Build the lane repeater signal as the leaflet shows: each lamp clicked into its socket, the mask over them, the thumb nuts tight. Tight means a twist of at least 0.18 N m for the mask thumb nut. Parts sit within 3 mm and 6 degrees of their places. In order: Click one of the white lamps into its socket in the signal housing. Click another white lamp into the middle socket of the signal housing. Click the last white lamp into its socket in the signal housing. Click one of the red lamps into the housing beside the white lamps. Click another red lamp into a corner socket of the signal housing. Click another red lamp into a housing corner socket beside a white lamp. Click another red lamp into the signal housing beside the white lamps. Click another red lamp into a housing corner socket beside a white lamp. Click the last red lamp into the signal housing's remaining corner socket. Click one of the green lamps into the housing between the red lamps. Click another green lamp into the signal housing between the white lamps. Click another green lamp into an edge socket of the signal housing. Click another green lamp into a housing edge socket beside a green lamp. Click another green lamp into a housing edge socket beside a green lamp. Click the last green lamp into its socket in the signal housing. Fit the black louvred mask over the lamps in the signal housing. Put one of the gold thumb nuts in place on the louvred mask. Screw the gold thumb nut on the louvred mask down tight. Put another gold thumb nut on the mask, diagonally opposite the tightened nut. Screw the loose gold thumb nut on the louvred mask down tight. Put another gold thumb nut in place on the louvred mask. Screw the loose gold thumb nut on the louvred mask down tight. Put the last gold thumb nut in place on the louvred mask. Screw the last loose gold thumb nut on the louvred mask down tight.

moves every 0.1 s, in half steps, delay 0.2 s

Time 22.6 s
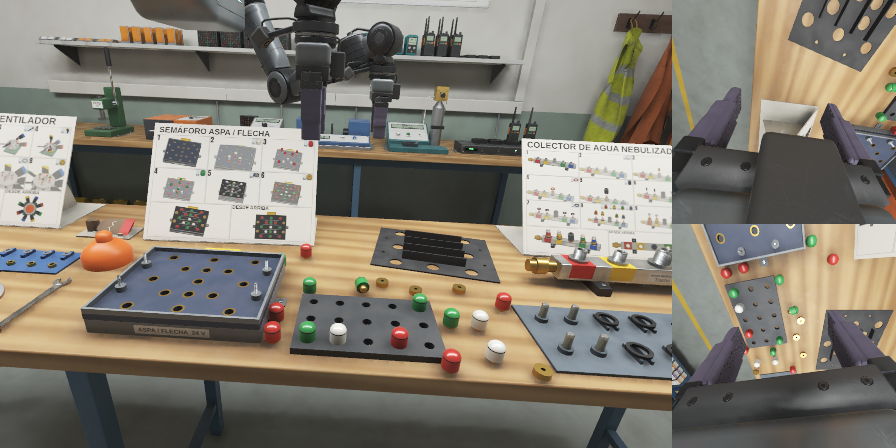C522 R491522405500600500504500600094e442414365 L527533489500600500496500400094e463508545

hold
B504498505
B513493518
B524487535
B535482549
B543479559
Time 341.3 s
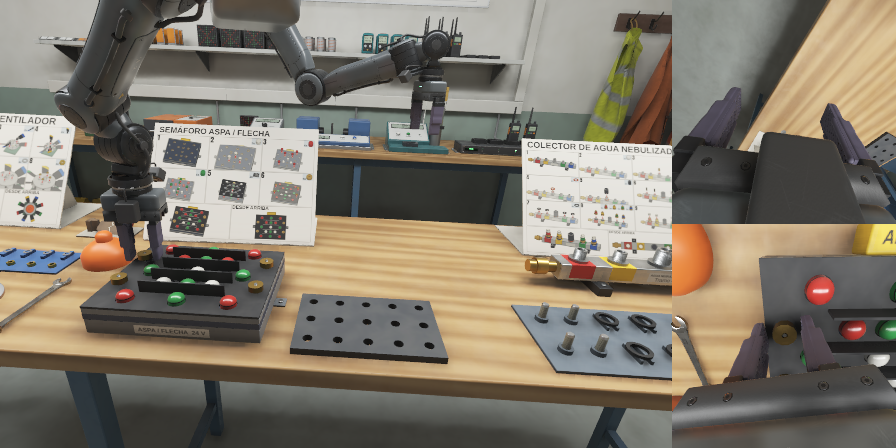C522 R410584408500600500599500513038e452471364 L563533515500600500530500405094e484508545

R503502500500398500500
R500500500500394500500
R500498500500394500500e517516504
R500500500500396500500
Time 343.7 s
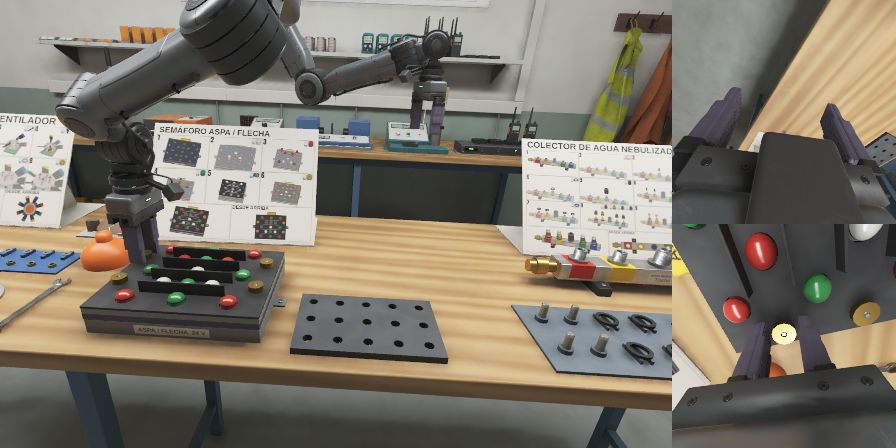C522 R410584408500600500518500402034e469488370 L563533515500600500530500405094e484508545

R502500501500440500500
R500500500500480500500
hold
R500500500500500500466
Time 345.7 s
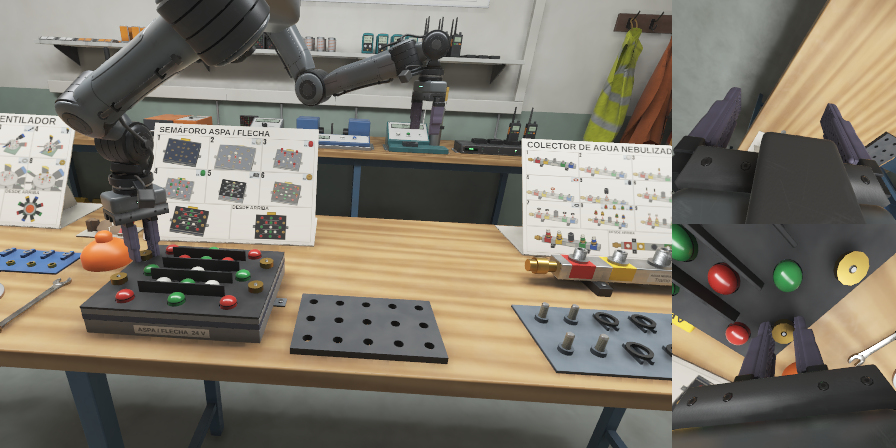C522 R410584408500600500416500445025e464482367 L563533515500600500530500405094e484508545

R500502500500604500500
R500502500500604500500
R500502500500606500500
R500502500500606500500e490490497
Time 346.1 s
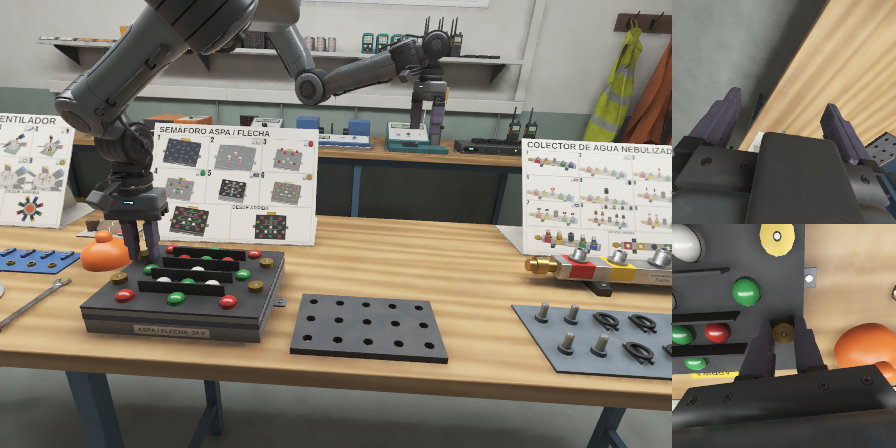C522 R410584408500600500401500512025e461479365 L563533515500600500530500405094e484508545

R498502499500604500500
R498502499500604500500
R498502499500606500500
R498502499500606500500e487490497
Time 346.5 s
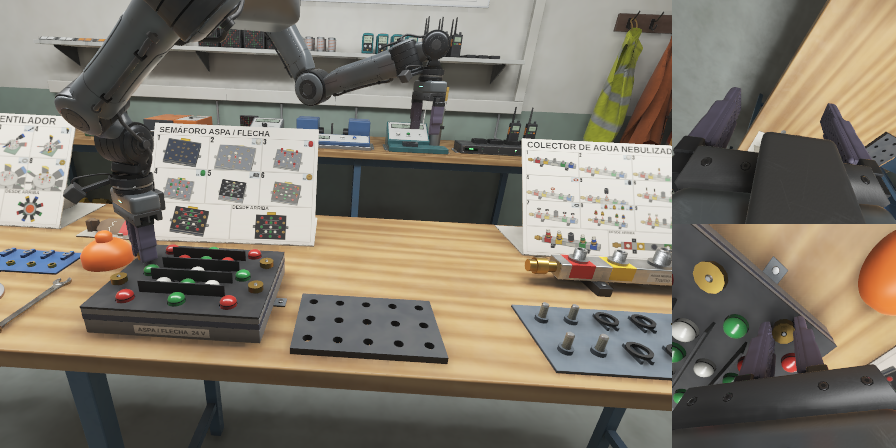C522 R410584408500600500440500580025e458476364 L563533515500600500530500405094e484508545

R498502499500606500500
R497502500500604500500
R499502502500604500500
R499502502500606500500e490492500
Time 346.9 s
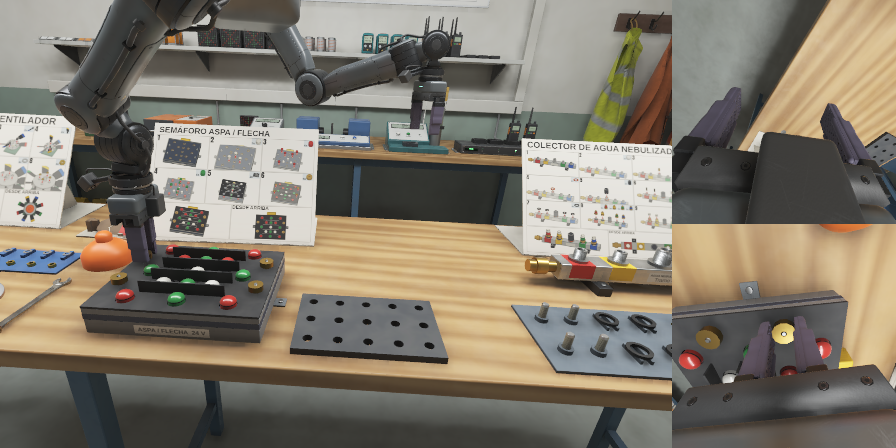C522 R410584408500600500517500599025e455473364 L563533515500600500530500405094e484508545

R499502502500606500500e502502501
R499502502500604500500e502502501
R499502502500604500500e502504501
R499502502500598500500
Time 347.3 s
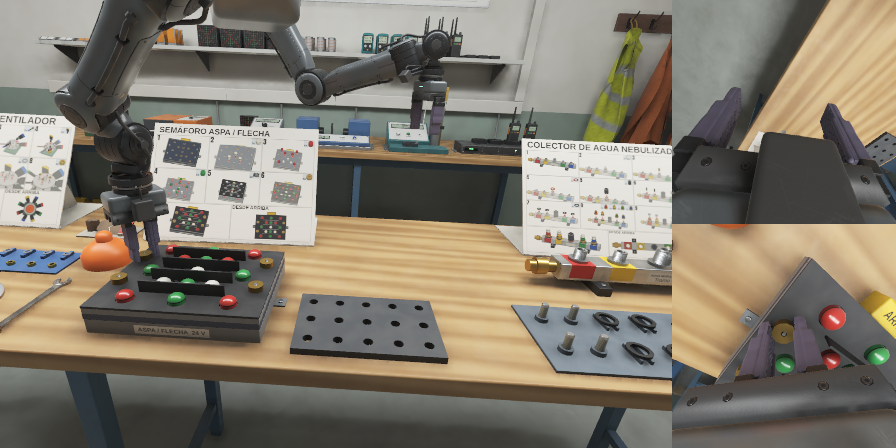C522 R410584408500600500583500557025e454472364 L563533515500600500530500405094e484508545

R499502502500560500500
R499502502500522500500
hold
hold
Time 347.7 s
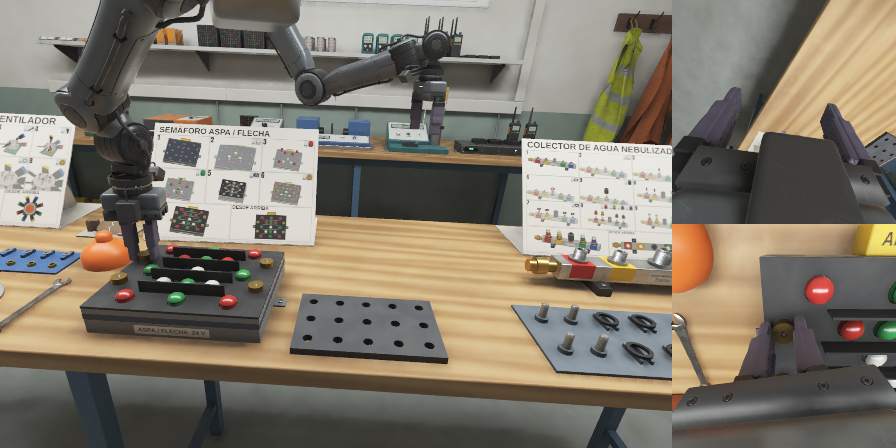C522 R410584408500600500599500512025e453471363 L563533515500600500530500405094e484508545

R499502502500498500515
R499502502500498500509
hold
hold
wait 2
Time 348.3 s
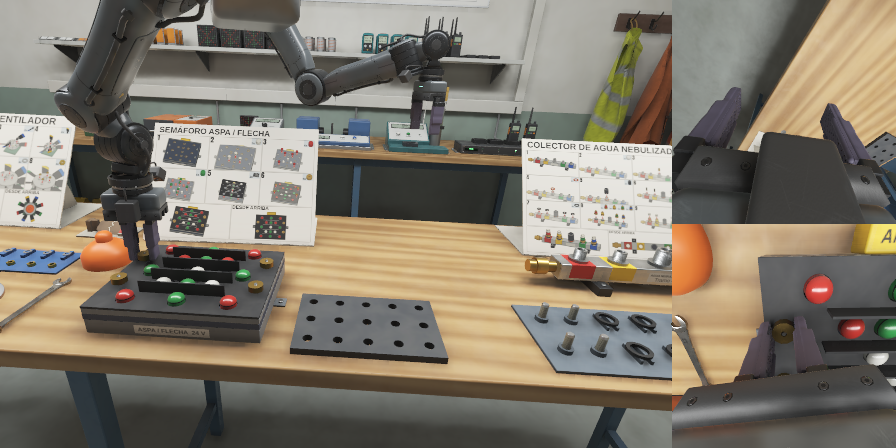C522 R410584408500600500599500512033e453471363 L563533515500600500530500405094e484508545

R500500500500492500500
R500500500500456500500
R500500500500416500500e517514501
R500500500500398500500
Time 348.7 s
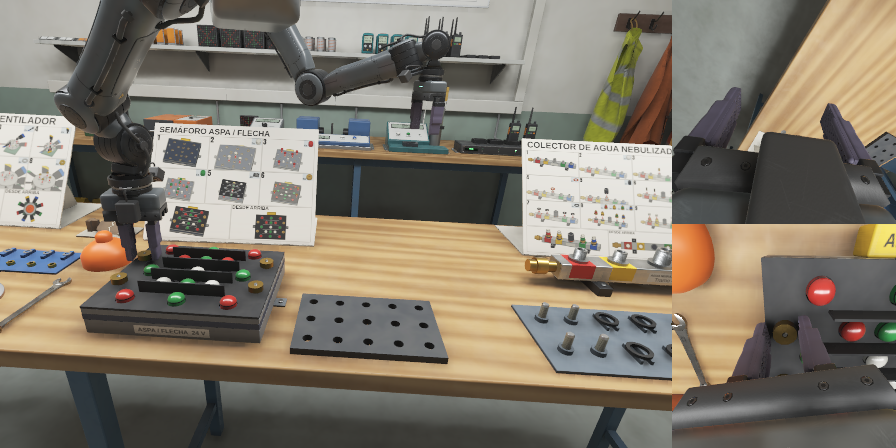C522 R410584408500600500596500527034e453472364 L563533515500600500530500405094e484508545

R501500498500396500500
R500500500499394502500
R500500500499394502500e517516504
R500500500500396500500
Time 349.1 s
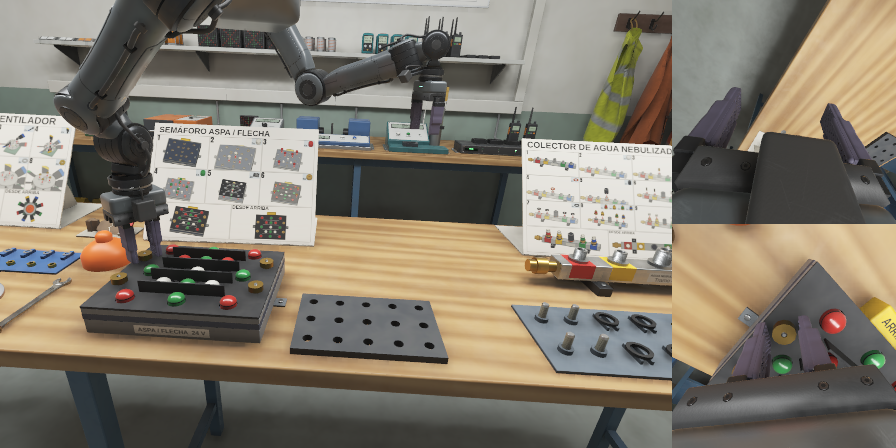C522 R410584408500600500548500588034e456475364 L563533515500600500530500405094e484508545

R501500498500396500500
R499500502500396500500e516516505
R499500502500394500500
R500500500500394500500
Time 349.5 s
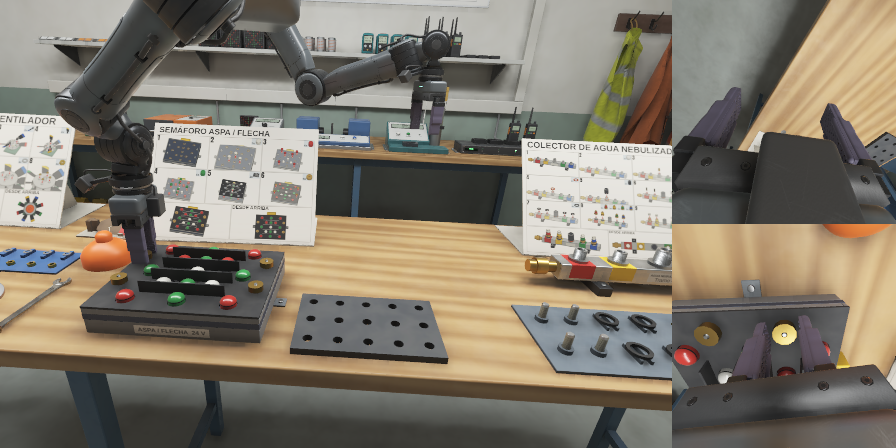C522 R410584408500600500471500596034e460479365 L563533515500600500530500405094e484508545

R498500499500396500500
R501500498500396500500e517516508
R502500501500394500500
R502502501500394500500
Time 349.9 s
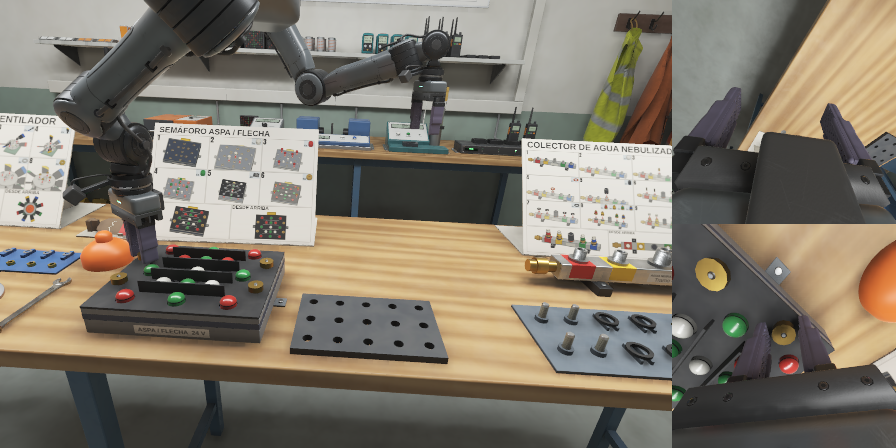C522 R410584408500600500407500536034e463482367 L563533515500600500530500405094e484508545

R497500500500396500500
R500500500500396500500e514518508
R500500500500396500500
R500500500500396500500
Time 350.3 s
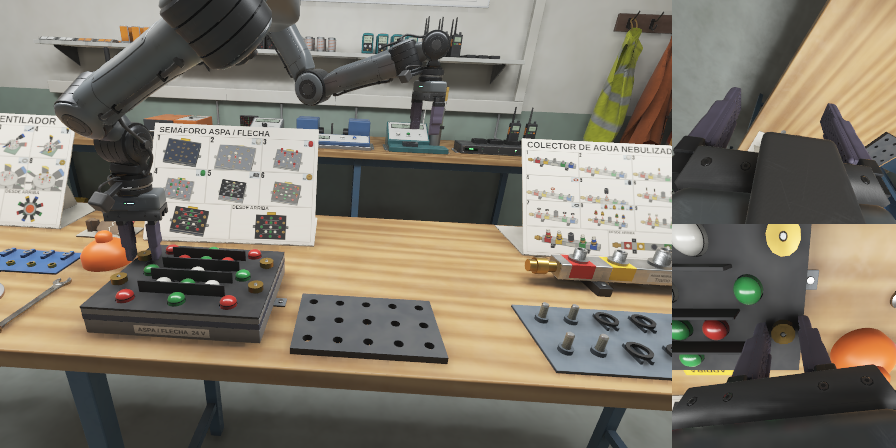C522 R410584408500600500406500466034e466485368 L563533515500600500530500405094e484508545

R498500499500394500500
R500500500500394500500e514518514
R500500500500396500500e507510508
R502500501500396500500
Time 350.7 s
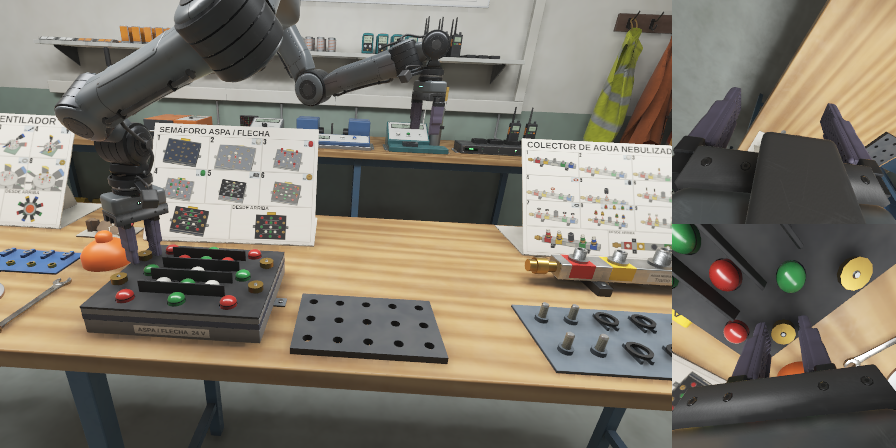C522 R410584408500600500459500409034e469488370 L563533515500600500530500405094e484508545

R498500499500394500500e496498499
R502500501500394500500
R498500499500402500500
R502500501500440500500
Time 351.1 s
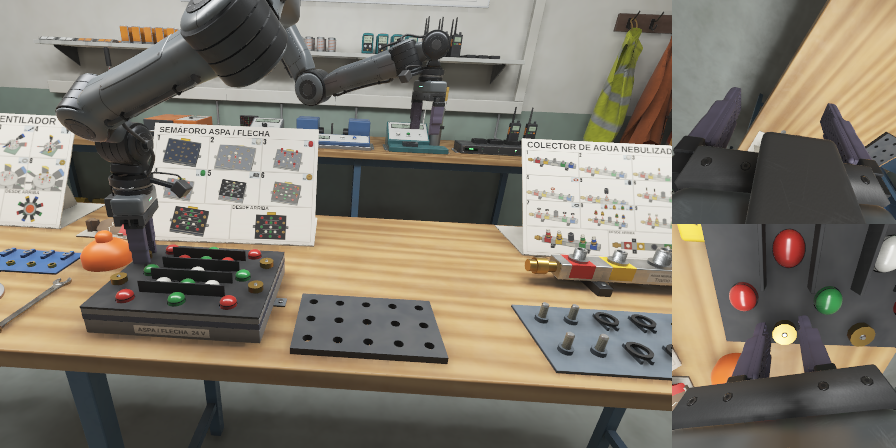C522 R410584408500600500537500407034e469488370 L563533515500600500530500405094e484508545

R500500500500480500500
hold
R500500500500500500466
hold
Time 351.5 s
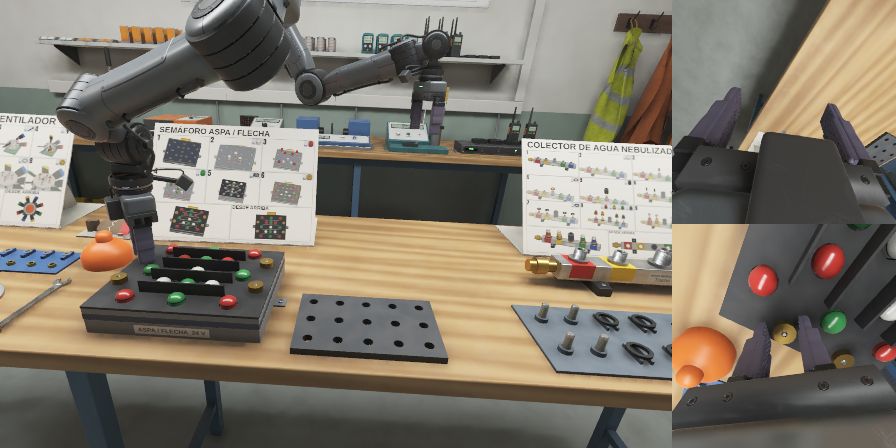C522 R410584408500600500561500421034e470490371 L563533515500600500530500405094e484508545

hold
hold
hold
hold
R500500500500508500500
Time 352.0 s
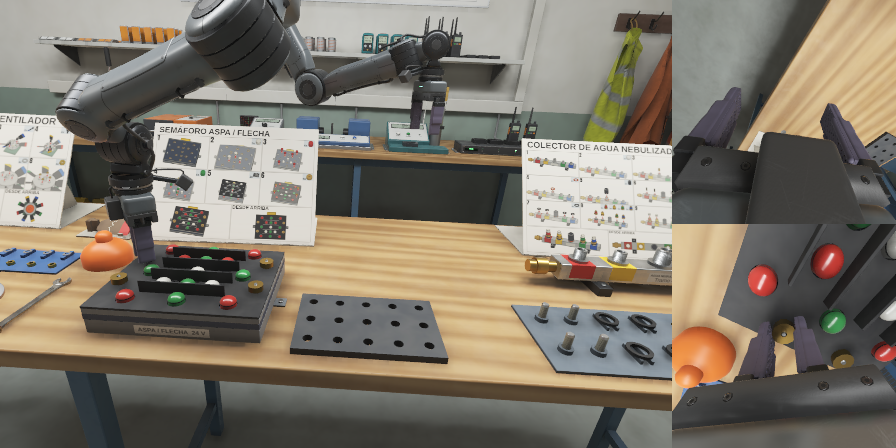C522 R410584408500600500561500421025e470490371 L563533515500600500530500405094e484508545

R500500500500546500500
R500500500500584500500
R500500500500602500500
R500500500500604500500
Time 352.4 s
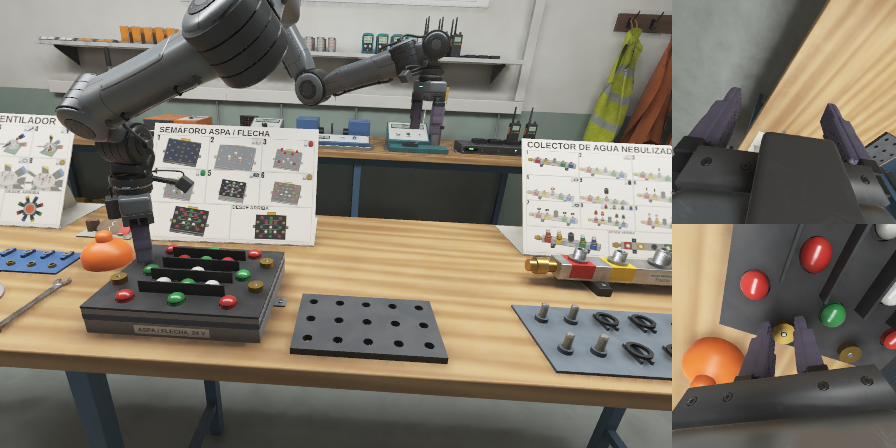C522 R410584408500600500531500405025e469488370 L563533515500600500530500405094e484508545

R500500500500604500500
R500500500500606500500e488490496
R500500500500606500500
R500500500498604499500
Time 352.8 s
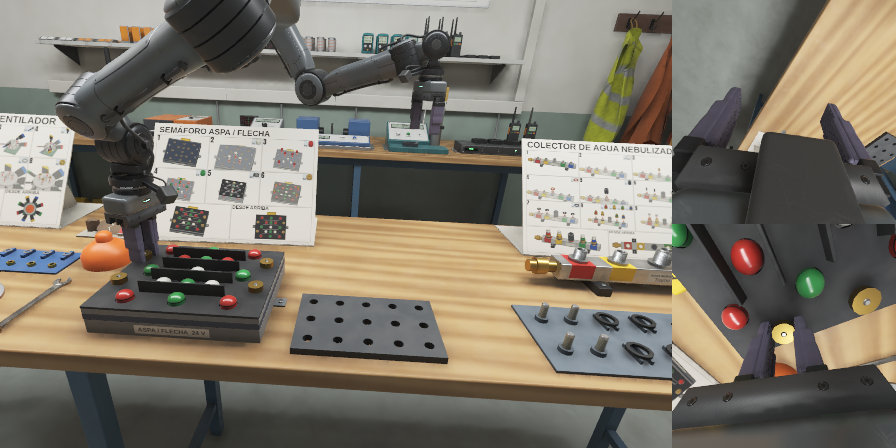C522 R410584408500600500453500412025e466484368 L563533515500600500530500405094e484508545

R500500500498604499500
R500500500500606500500
R500500500500606500500e489488494
R500500500500604500500
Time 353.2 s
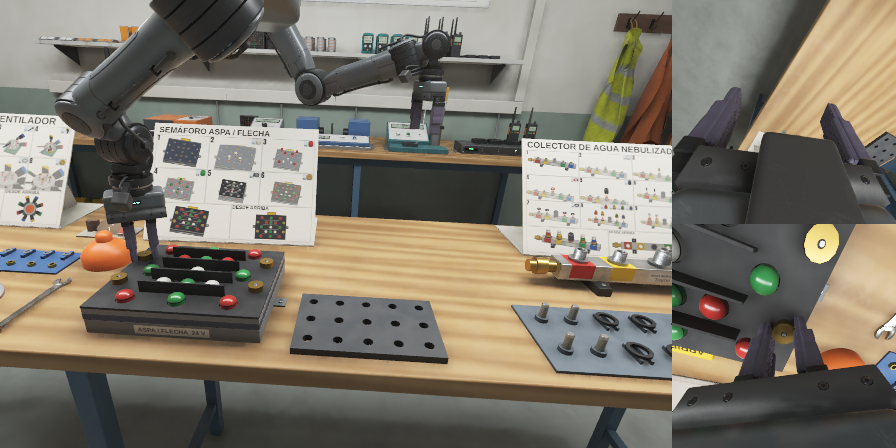C522 R410584408500600500404500473025e462481366 L563533515500600500530500405094e484508545

R500500500500604500500
R500500500500606500500
R500502500500606500500
R498502499500604500500e488490498
